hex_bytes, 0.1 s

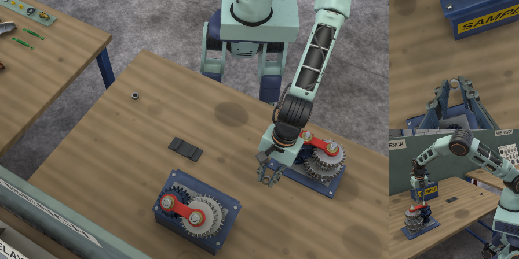R 206 1022 468, -9 98 -15, -85 0 53, 23. Base. Camera 1131, 0 85 52, 100 0 0

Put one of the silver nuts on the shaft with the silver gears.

77076D739800800800E87800800800
